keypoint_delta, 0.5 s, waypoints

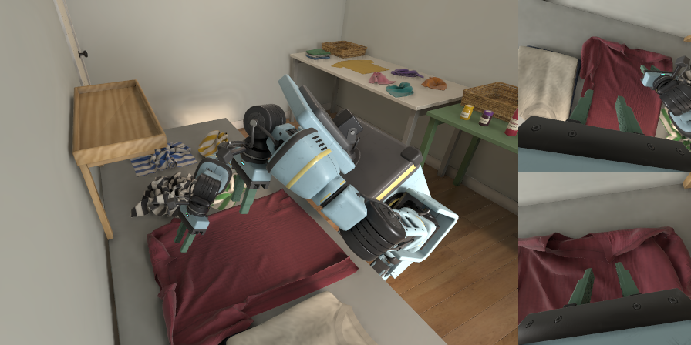R -247 738 689, -43 85 -30, -57 0 82, 39. L -44 471 570, -27 95 -13, -43 0 90, 41. Base. Camera 1611, 0 56 83, 100 0 0

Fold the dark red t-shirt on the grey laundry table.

R489513490500500500500500500 L500500500
